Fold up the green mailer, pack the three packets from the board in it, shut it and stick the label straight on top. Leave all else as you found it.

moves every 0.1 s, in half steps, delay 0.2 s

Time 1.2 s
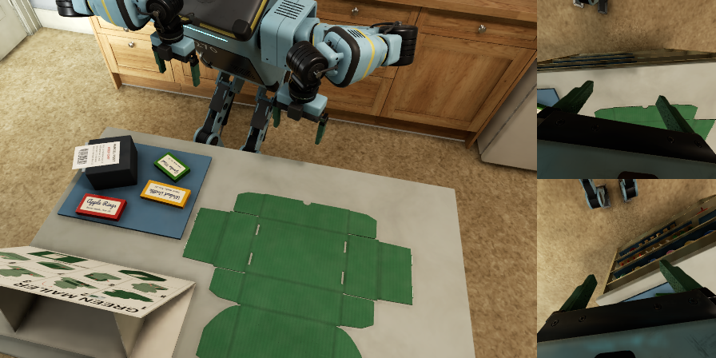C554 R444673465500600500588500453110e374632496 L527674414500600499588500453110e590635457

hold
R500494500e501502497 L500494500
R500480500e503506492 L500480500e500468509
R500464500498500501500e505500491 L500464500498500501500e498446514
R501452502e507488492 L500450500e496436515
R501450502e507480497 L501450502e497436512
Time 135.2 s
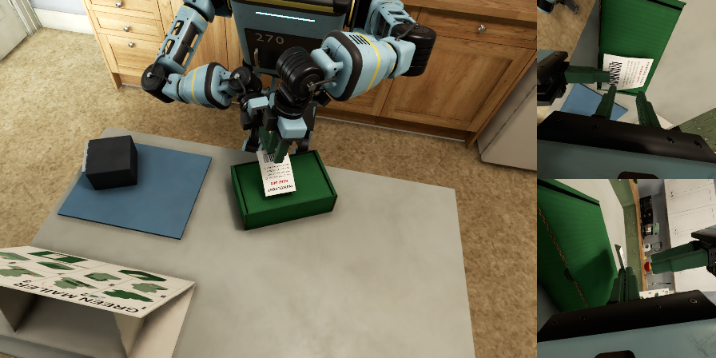C554 R513670392533521408508402481000e427685473 L512658383484598493526497404036e585618428

hold
hold
hold
R494518501 L505514496
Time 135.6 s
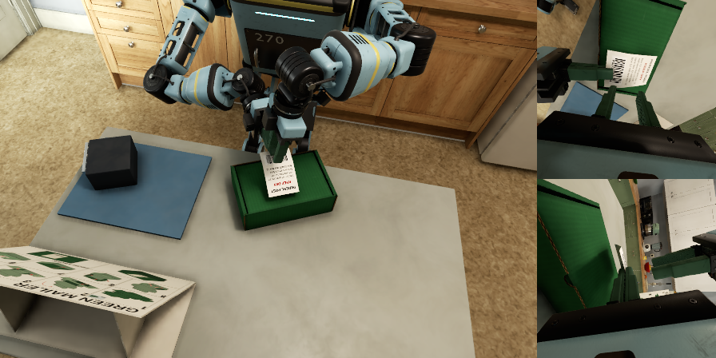C554 R514670392533521408508402481000e429685472 L512658383484598492526497403036e585618428

R489536501 L507528492
R489538501 L508534489
R495532503e492514515 L508534489
R497530504e495512513 L510534488
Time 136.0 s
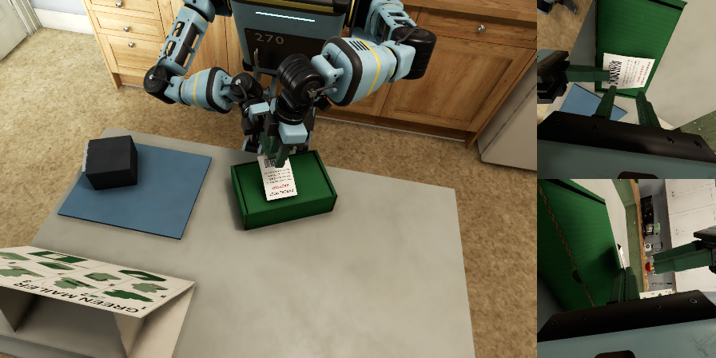C554 R512675392533521408508402481000e428687474 L513662382484598493526497403036e586620427

R498528505e497512512 L510534488
R498524505 L510532488
R498524505 L509538491
R499514503 L505558496e507522497
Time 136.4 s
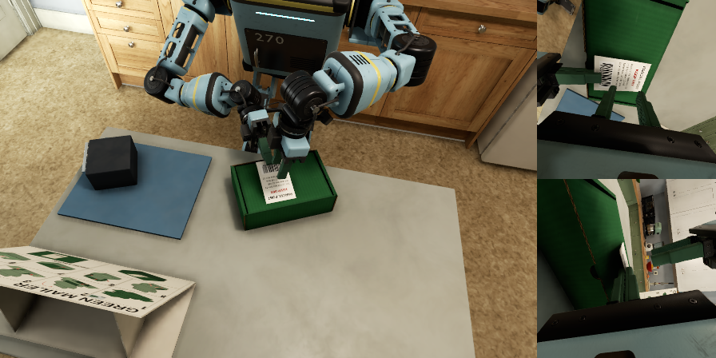C554 R512680393533521408508402481000e427690478 L515668380484598493526497403036e587624426

L502576499
R500500500 L500564500
L500538500
L500516500500500500500
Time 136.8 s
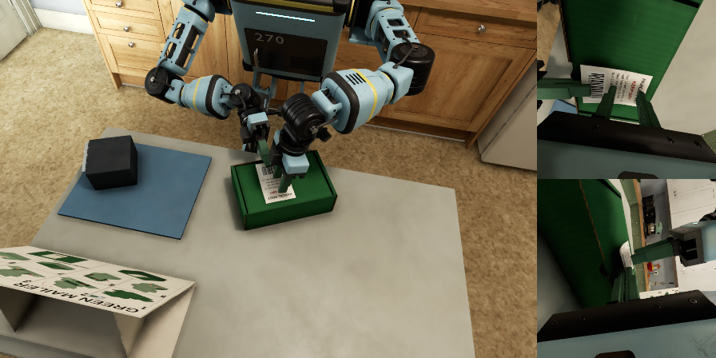C554 R512683393533521408508402481000e427692479 L516683378484598493526497403036e589630425

R502494499499500498500 L502514499
hold
hold
R500488500496500497514
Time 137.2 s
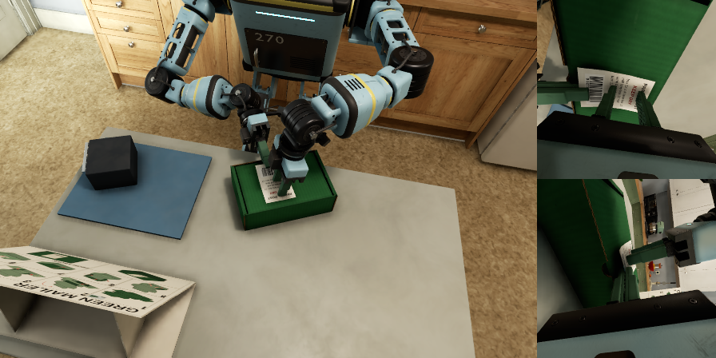C554 R511684393533522408508402479000e427692479 L516685378483598493526498403036e589632425

R500484500
hold
R499500503
R496502511
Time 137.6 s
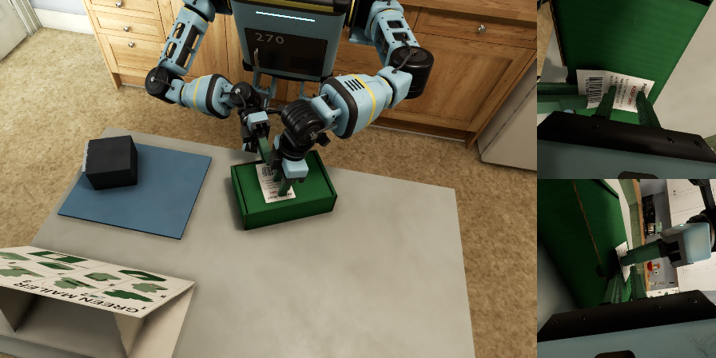C554 R512682393533521408507402481014e427691479 L516685378484598493526497403036e589632425

R493502517
R491504518
R494504519
R492504520e486498509
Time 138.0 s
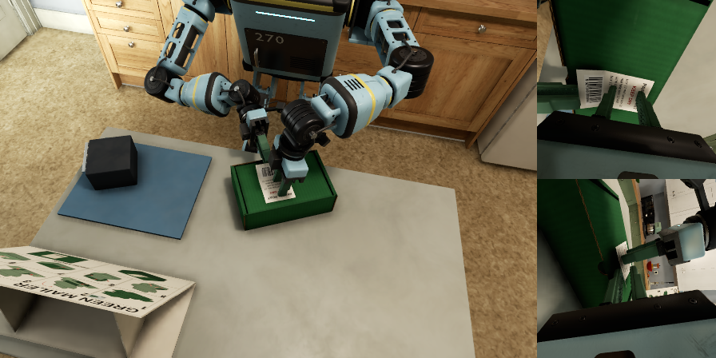C554 R511682396533520408507402481014e426692480 L516685378484598492526497403036e589632425

R489500519e482496509
R473488518
R452480512501498502500 L500508500
R436470482509494505500 L500496500
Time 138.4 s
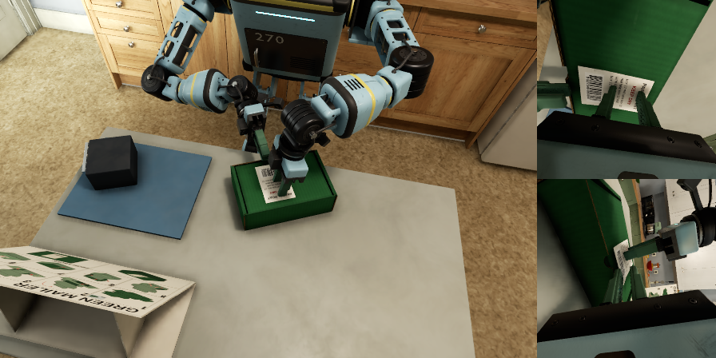C554 R509682400533520408506402481014e423692482 L516685378484598492526497403036e589632425

R426464453517492507500e433414486 L499482503
R423460442520490508500e437400484 L494480519
R421462443520488508500e445400491 L491494536
R422462444519488506500e455406495 L493514528
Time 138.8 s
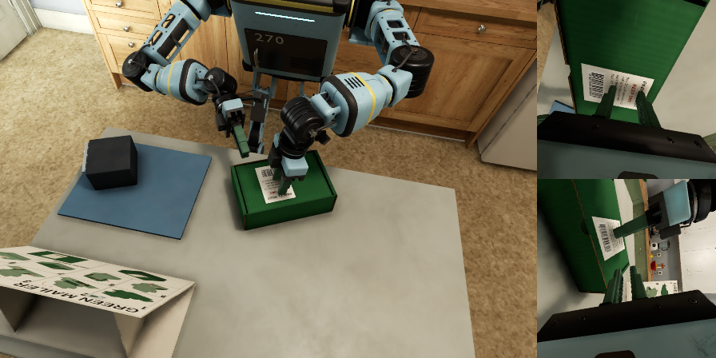C554 R494675395536529411512404473014e411682483 L516683379484598493526497403036e589631425

R421462443519488506500 L496524511
R421464443520488508500 L499520503
R428464448517490507500 L500506500
R458478469511494504500 L500494500
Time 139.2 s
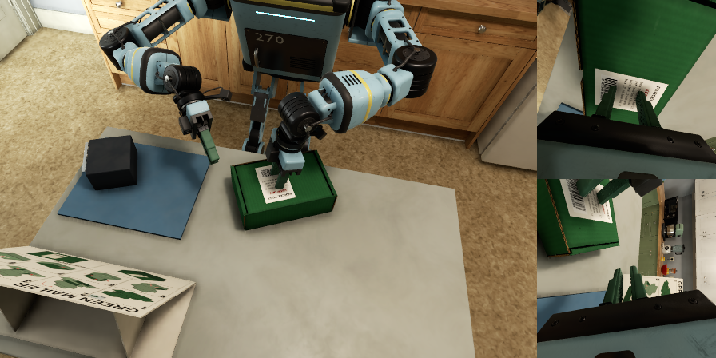C554 R476666382541543420520410462014e401661481 L514685384484598492526497404036e590632425

R488492490 L499482503
R500500500 L494482521
R501500502500500500500 L491494537e510490502
L493512528e507496501
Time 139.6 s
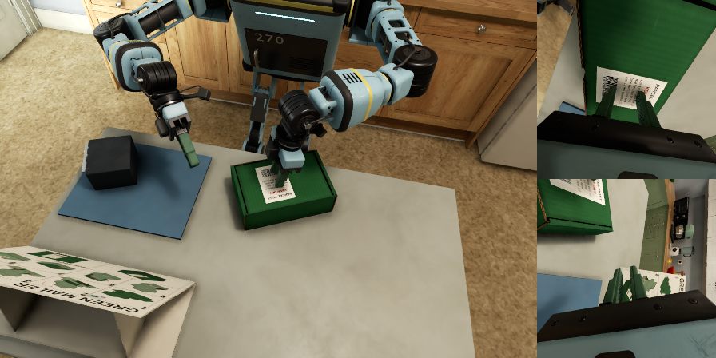C554 R468662376543550424524413457014e401653479 L514683385484598493526497403036e590631425

R500500500 L498524510
L500520500
L499508498
hold
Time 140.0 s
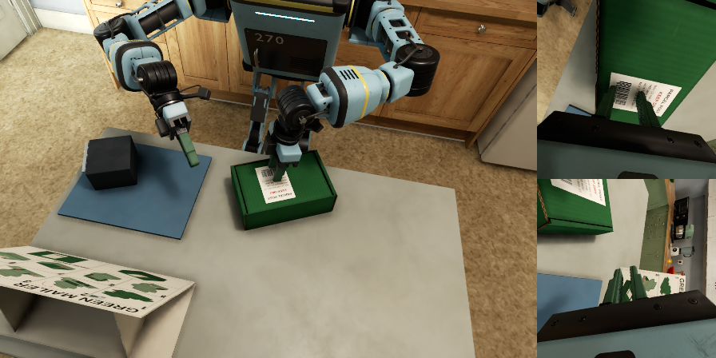C554 R468662376543550424524413457014e401653479 L513685390484598493526497403036e592630425

hold
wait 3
R500500496
hold
R499500498
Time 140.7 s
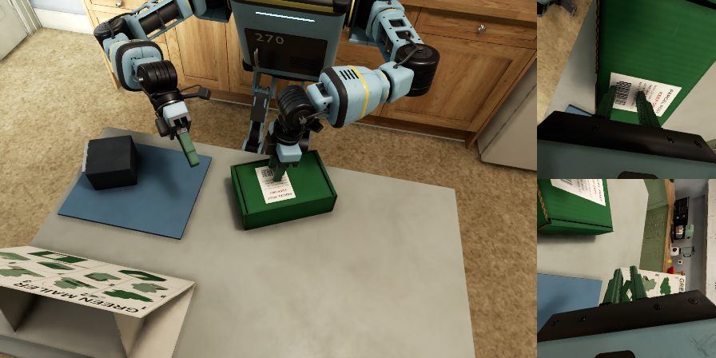C554 R468662376543550424524413457014e401653479 L513685390484598492526497403035e592630425

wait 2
L505464497500500500535
L513422496
L530402494e520450510
L547408493
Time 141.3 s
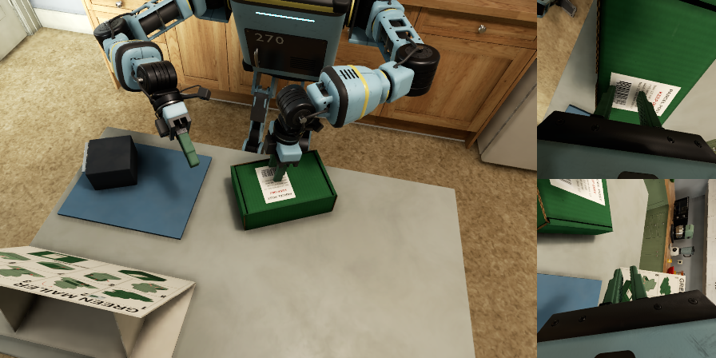C554 R468663376543550424524413457014e401653479 L513683389484598493526497403045e592629426

L555410489
L550420489
L530450494
L509484500
